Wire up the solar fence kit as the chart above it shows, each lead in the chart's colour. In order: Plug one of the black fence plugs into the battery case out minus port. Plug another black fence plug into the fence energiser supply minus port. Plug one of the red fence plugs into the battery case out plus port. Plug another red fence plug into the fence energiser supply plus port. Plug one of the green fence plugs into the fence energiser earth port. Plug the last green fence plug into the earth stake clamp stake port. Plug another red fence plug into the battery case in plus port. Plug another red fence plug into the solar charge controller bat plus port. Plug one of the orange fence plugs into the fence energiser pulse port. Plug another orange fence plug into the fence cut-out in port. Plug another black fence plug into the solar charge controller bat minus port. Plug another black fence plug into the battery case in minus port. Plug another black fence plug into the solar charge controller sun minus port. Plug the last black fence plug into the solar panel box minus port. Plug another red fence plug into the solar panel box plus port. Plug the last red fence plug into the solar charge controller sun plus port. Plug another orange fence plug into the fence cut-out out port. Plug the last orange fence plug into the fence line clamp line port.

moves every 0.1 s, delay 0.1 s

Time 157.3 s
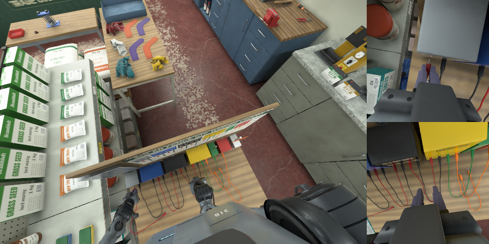C569 R519715232494598517594500534026e597645204 L412753211487592538594500533011e407627143

L499500503
L497500505
L498500506501500500500
L497499508
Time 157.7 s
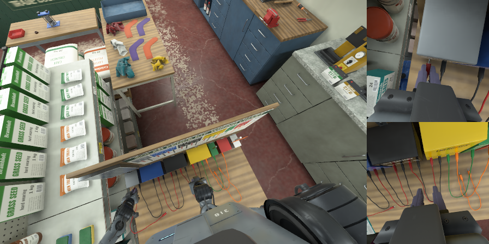C569 R519715232494598517594500534026e597645204 L412754213487591538594500533011e406627144

L495498511
L494498513502499501500
L494497514503499501500
L492497517504499501500
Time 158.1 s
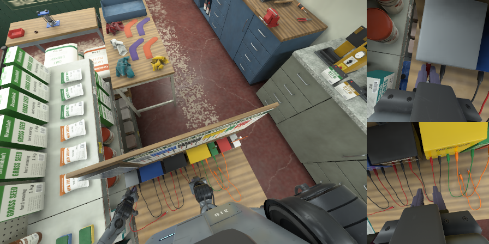C569 R519715231494598517594500534026e597645205 L411753214486591539594500533011e406628146

L491496518504499502500
L490496520505499502500
L489495523506499502500
L488495523
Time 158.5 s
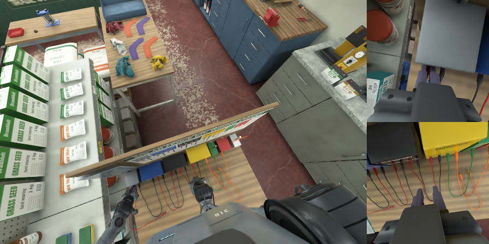C569 R519715231494598517594500534026e597645205 L411753216486591539594500533011e406628146

L489495522505499502500
L493497515503499501500
L496499508501500501500
L499500502500500500500
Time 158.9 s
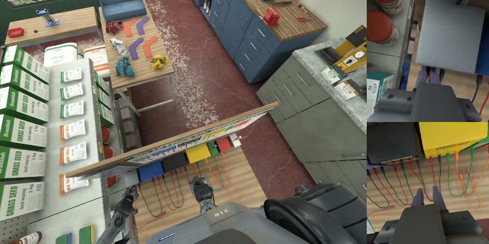C569 R519715231494598517594500534026e597645205 L411753216487591539594500533011e406628146

L502501497499500500500
L502501496
hold
L502501496499500499500
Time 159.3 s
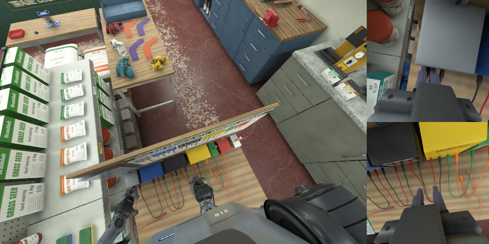C569 R519715232494598517594500534026e597645204 L411753215486591539594500533011e406628145

hold
hold
L501501498500500500515
L500500500
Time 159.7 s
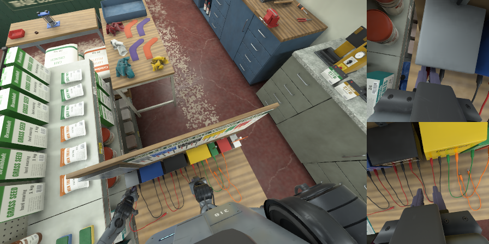C569 R519715232494598517594500534026e597645204 L411753215486591539594500534011e406628145

hold
L500500500500500500500
hold
L500498499
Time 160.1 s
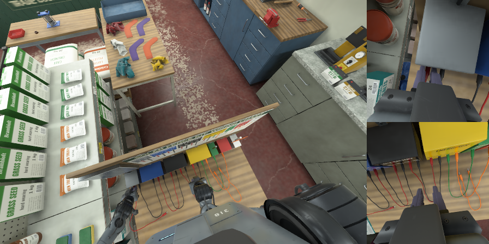C569 R519715232494598517594500534026e597645204 L411753216486591539594500534026e406628145

L501491496
L504484492500501500500
L512481486500506500500
L519480481500512500500
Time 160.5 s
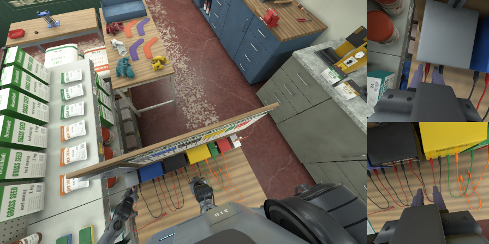C569 R519715232494598517594500534026e597645204 L412748213487591539595500532026e403623142

L525485479499515500500
L526492481499517500500
L527496482499518499500
L527496481499518500500
